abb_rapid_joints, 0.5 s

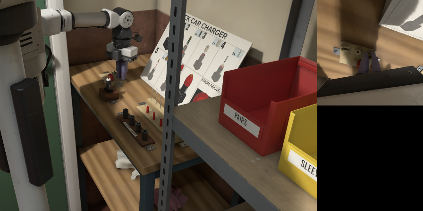R joints -49 93 97 72 85 85 -20, 844 142 878, -2 0 -100, -4 -100 0, 9. Torso joints 642. Base. Camera -182 -533 1447, 78 39 -49, 47 -88 5
MoveAbsJ [-48.7,92.8,97.2,71.7,84.6,84.8,-20.4], vmax, fine, tool0;
g_MoveTo 9.5;
Set_torso [642.2];
Set_base [0.0,0.0,0.0];

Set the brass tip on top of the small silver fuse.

MoveAbsJ [-48.8,93.4,96.8,71.9,84.2,85.4,-20.4], vmax, fine, tool0;
g_MoveTo 7.2;
